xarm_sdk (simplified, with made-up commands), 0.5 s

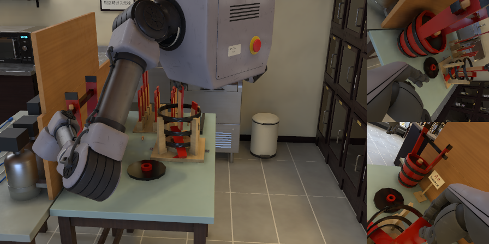R 513 -408 302, 4 7 -100, 37 93 8, 3, tips 15 36 124, 21 55 125, 5 54 125, -12 43 56, -28 40 51. L 278 163 287, -30 -95 -8, -72 17 67, 96, tips 15 12 123, 26 -105 124, 5 -106 125, -16 -106 122, -40 -102 103. Base. Camera -648 813 795, 64 -68 -37, -73 -69 0
right.set_servo_cartesian([513.1, -408.2, 302.5, 175.6, 0.8, 158.4])
right.set_gripper_position(28)
right.move_thumb(15.3, 36.0, 123.7)
right.move_index(21.1, 54.7, 125.3)
right.move_middle(5.0, 53.6, 125.4)
right.move_ring(-11.8, 42.6, 55.5)
right.move_little(-27.6, 39.6, 51.0)
left.set_servo_cartesian([278.1, 162.8, 286.7, 97.2, -47.5, -22.5])
left.set_gripper_position(850)
left.move_thumb(15.1, 12.0, 123.1)
left.move_index(25.9, -105.5, 124.4)
left.move_middle(5.0, -106.2, 125.3)
left.move_ring(-16.1, -106.3, 121.7)
left.move_little(-39.7, -102.1, 103.2)
base.move(0.0, 0.0, 0.0)

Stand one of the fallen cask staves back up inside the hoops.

right.set_servo_cartesian([491.7, -455.3, 299.6, 170.3, 1.0, 162.7])
right.set_gripper_position(0)
right.move_thumb(20.5, 72.7, 104.0)
right.move_index(19.1, 34.6, 115.2)
right.move_middle(5.0, 34.4, 114.2)
right.move_ring(-11.5, 41.9, 55.9)
right.move_little(-27.5, 39.8, 50.8)
left.set_servo_cartesian([278.0, 162.7, 286.6, 97.2, -47.5, -22.5])
left.move_thumb(15.0, 12.0, 123.1)
left.move_index(25.9, -105.4, 124.4)
base.move(0.1, 0.0, 0.0)
